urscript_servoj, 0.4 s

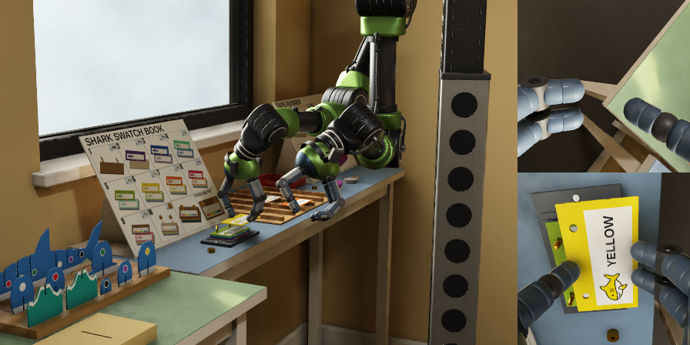R joints -64 33 61 -40 -87 -100, 405 281 823, 0 0 -100, -96 28 0, 39, tips 0 -27 145, 12 29 147, -12 29 147. L joints 85 -13 125 44 -63 109, 197 641 908, 14 50 -85, 87 35 34, 27, tips 0 23 129, 12 -22 131, -12 -22 131. Torso joints 614. Base. Camera -15 2164 1270, 19 -97 -18, -98 -20 0
servoj([-1.1144, 0.5766, 1.0600, -0.6900, -1.5107, -1.7481]) # right
rq_move(176) # right
set_thumb([0.000, -0.027, 0.145]) # right
set_index([0.012, 0.029, 0.147]) # right
set_middle([-0.012, 0.029, 0.147]) # right
servoj([1.4864, -0.2318, 2.1848, 0.7595, -1.0986, 1.9054]) # left
rq_move(200) # left
set_thumb([0.000, 0.023, 0.129]) # left
set_index([0.012, -0.022, 0.131]) # left
set_middle([-0.012, -0.022, 0.131]) # left
set_torso([0.614])
set_base([0.000, 0.000, 0.0000])

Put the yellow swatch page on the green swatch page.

servoj([-1.1016, 0.6002, 1.0231, -0.6754, -1.4904, -1.7481]) # right
rq_move(207) # right
set_thumb([0.000, -0.016, 0.142]) # right
set_index([0.012, 0.019, 0.145]) # right
set_middle([-0.012, 0.019, 0.145]) # right
servoj([1.4861, -0.2313, 2.1837, 0.7594, -1.0983, 1.9054]) # left
rq_move(198) # left
set_thumb([0.000, 0.023, 0.130]) # left
set_base([0.000, 0.000, 0.0001])
